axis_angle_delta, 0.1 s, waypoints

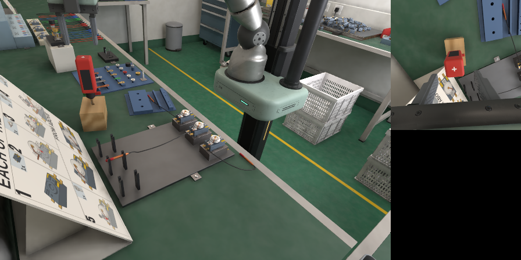R 620 -105 275, 0 0 -100, -93 37 0, 62. Base. Camera 772 632 503, -50 -63 -60, -82 57 8

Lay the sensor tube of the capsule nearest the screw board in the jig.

position: -0.4 -0.1 1.4; rotation: -0.09 0.07 -0.99 3.5
base: 0.0 0.0 0.0
